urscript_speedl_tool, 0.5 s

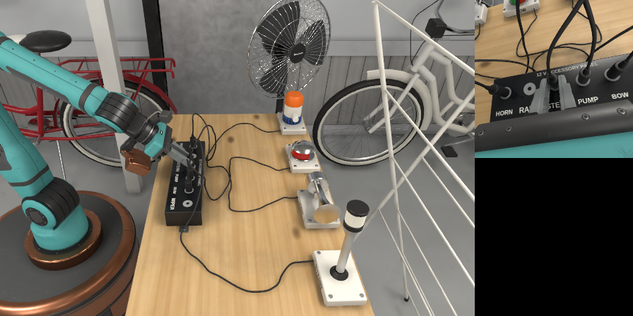R -132 612 814, 73 68 5, 7 0 -100, 17. Camera 688, 1 60 80, 100 -1 0

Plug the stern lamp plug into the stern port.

speedl(in_tool([0.015, 0.000, -0.014, 0.00, 0.00, 0.00]), a=5)
rq_move(254)
